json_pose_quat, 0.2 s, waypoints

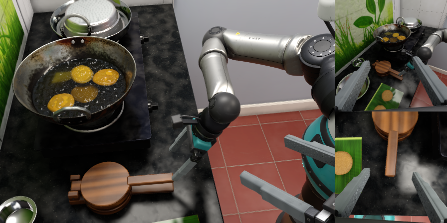R 366 -121 137, 47 -1 -88, -5 -100 -2, 80. L 275 143 520, 50 -77 -39, -84 -55 1, 80. Camera 444 385 915, -8 -66 -75, -99 12 0
{"right": {"position": [0.366, -0.121, 0.137], "rotation": [0.001, -0.970, 0.028, -0.243], "gripper": 0.080}, "left": {"position": [0.275, 0.143, 0.520], "rotation": [0.268, 0.735, -0.394, 0.482], "gripper": 0.080}}

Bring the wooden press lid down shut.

{"right": {"position": [0.367, -0.120, 0.139], "rotation": [0.000, -0.970, 0.028, -0.242]}}
